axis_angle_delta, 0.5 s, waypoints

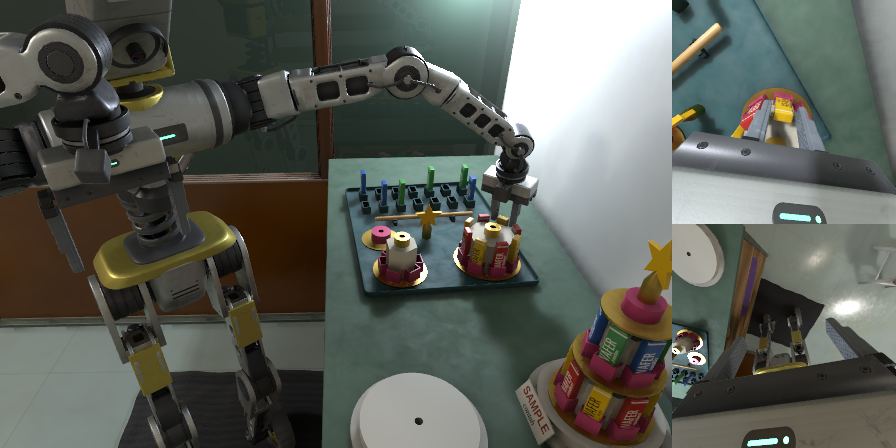R 389 -108 1220, 0 0 -100, 0 -100 0, 110. L 343 697 918, -5 13 -99, 97 24 -1, 35. Base. Camera 887 -159 1525, -69 47 -55, 57 82 -2

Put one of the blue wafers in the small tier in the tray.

right position: 0.1 0.0 0.0
left position: -2.8 -0.5 4.0; rotation: 0.60 -0.80 0.01 0.8
base: 0.0 0.0 0.0
